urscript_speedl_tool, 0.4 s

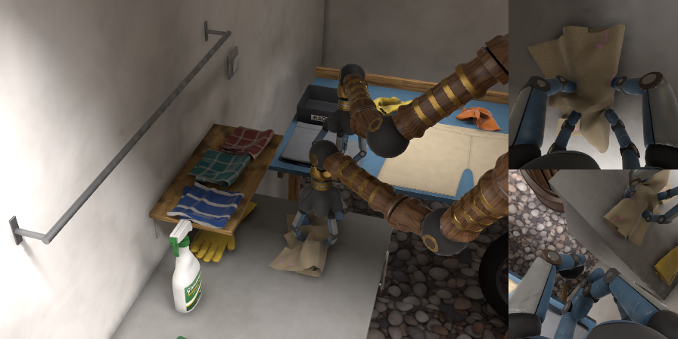R 257 1187 1649, -12 93 -35, -95 0 32, 73, tips 0 -32 179, -25 0 113, 0 61 181, 14 0 153. L 173 1257 1400, -1 100 1, 88 1 47, 81, tips 0 54 177, 50 -6 177, 3 -47 176, -44 3 176. Base. Camera 2206, -1 59 81, 100 1 0

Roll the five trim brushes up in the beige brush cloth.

speedl(in_tool([0.000, 0.000, 0.000, 0.00, 0.00, 0.00]), a=5) # right
rq_move(160) # right
set_thumb([0.000, 0.000, 0.000]) # right
set_index([0.000, 0.000, 0.000]) # right
set_middle([0.000, 0.000, 0.000]) # right
set_ring([0.000, 0.000, 0.000]) # right
speedl(in_tool([0.000, 0.001, -0.020, 0.00, 0.00, 0.00]), a=5) # left
rq_move(184) # left
set_thumb([0.000, -0.016, -0.001]) # left
set_index([-0.012, 0.000, 0.000]) # left
set_middle([0.001, 0.013, 0.001]) # left
set_ring([0.013, 0.001, 0.000]) # left
set_base([0.000, 0.000, 0.000])
